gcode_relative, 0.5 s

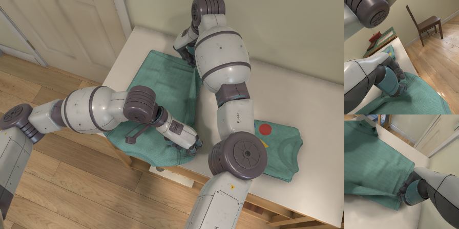R 932 7 824, -2 -36 -93, 3 93 -36, 0, tips 19 53 153, 31 64 155, 6 63 154. L 613 -82 803, 1 -8 -100, -7 99 -8, 15, tips 21 -40 153, 30 -77 154, 6 -73 155. Base. Camera 360 -210 1743, 34 21 -92, 40 -91 -6

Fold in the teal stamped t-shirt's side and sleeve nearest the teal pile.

T2 G91 G1 X-0.4 Y5.8 Z0.3 A0.0 B0.0 C0.0 S0.0
T2 M100 (thumb) 0.1 -5.9 0.0
T2 M100 (index) 0.0 6.9 0.2
T2 M100 (middle) 0.0 8.1 0.1
